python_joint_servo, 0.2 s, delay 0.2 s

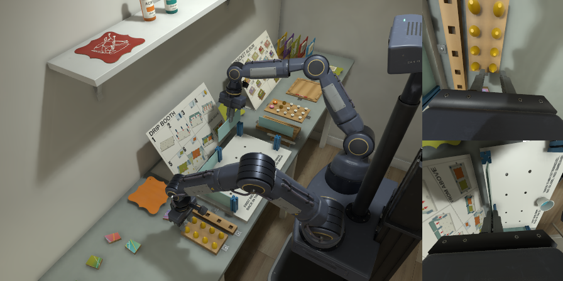R joints -7 44 11 61 -13 76 -71, 589 -93 177, 1 26 -97, -100 3 0, 2. L joints 13 33 -8 86 -18 55 -10, 499 385 51, 0 0 -100, 0 100 0, 34. Torso joints 470. Base. Camera 12 834 1097, 43 -58 -69, -83 -55 -6
right.servo_j([-0.114, 0.773, 0.193, 1.062, -0.226, 1.334, -1.238])
right.gripper.move(0.002)
left.servo_j([0.230, 0.582, -0.137, 1.494, -0.311, 0.965, -0.172])
left.gripper.move(0.034)
torso.move(0.470)
base.move(0.000, 0.000, 0.000)

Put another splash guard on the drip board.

right.servo_j([-0.113, 0.798, 0.194, 1.056, -0.232, 1.322, -1.253])
right.gripper.move(0.000)
